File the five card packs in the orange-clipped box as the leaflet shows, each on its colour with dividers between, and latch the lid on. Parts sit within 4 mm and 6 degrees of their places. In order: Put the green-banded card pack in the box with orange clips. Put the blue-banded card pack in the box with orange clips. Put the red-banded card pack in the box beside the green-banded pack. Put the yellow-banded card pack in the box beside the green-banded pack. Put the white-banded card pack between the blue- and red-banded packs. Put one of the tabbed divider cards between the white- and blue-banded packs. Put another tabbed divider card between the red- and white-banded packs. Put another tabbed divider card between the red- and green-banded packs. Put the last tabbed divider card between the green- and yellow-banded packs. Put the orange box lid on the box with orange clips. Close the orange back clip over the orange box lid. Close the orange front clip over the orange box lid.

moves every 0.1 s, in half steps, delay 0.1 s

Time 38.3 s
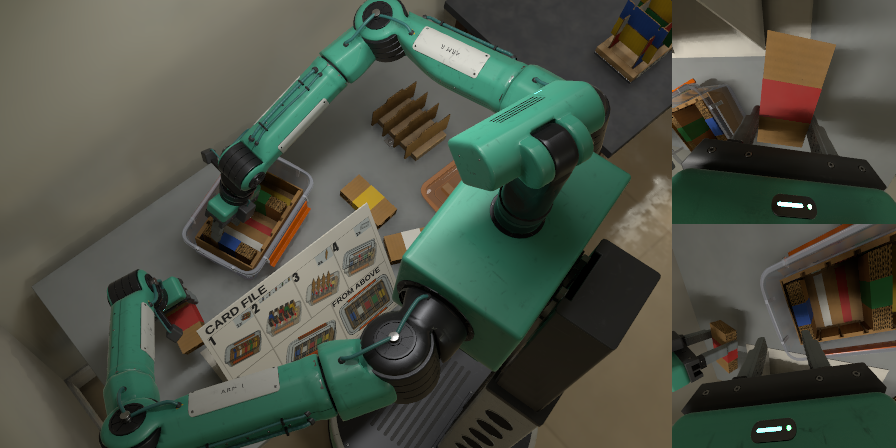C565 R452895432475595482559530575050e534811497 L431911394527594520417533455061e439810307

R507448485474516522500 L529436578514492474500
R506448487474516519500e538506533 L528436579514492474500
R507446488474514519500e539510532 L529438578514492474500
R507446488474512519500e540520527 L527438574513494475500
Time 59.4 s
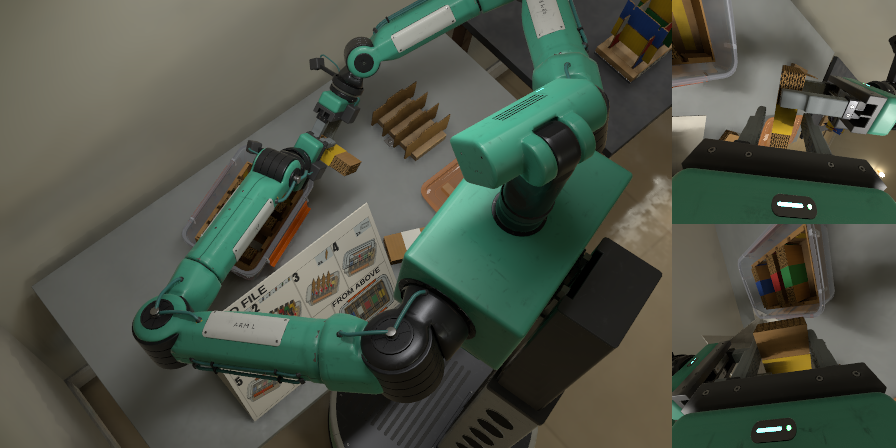C565 R499885475458571443542571557061e605810532 L505879467542571556543430556051e442827353

L502498497500500500460
L501498498500500500460
hold
hold
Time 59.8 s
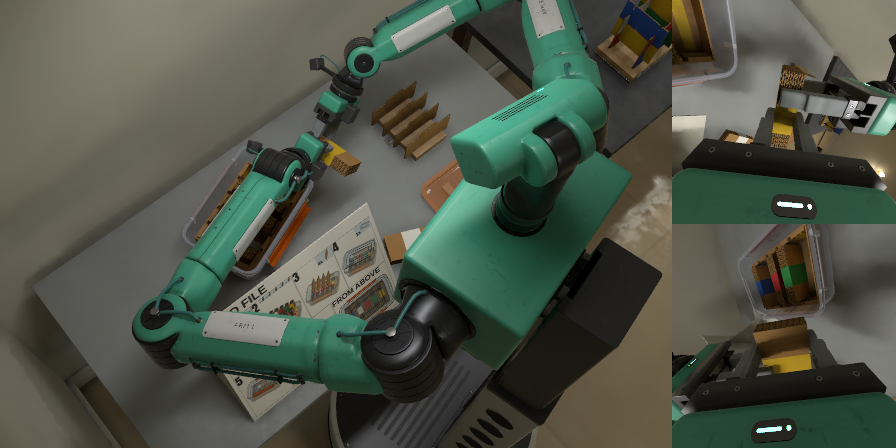C565 R499885475458571443542571557061e605810532 L505879467542571556543430556026e442827353

hold
hold
R502498497500500500523
hold
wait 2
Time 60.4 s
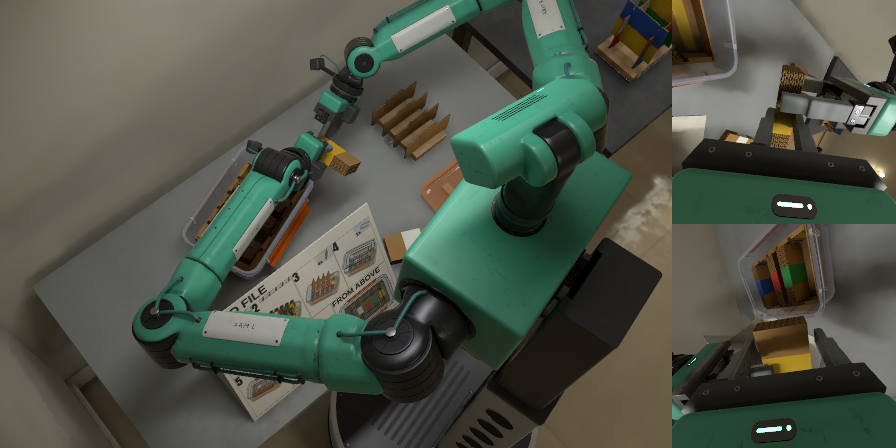C565 R499885475458570443542571557084e605810532 L505879467542571556543430556026e442827353

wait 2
R501496498
R506488506
R515478514503498499500
R536472518507496500500 L497500498496500502500
R556476512513492501500e540468504 L491504499492498505500
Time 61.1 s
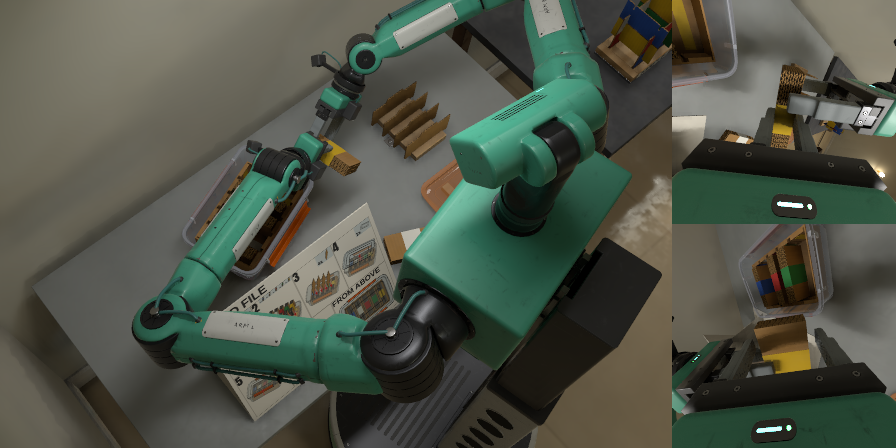C565 R502882477458571444542570558084e609808532 L505879467542571556543430557026e442827353

R566502490521486501500 L481512500487498509500
R570530464527478498500 L464522501483494513500
R574544447529474499500 L449522506478492512500
R564544451529474499500 L458526502474494514500
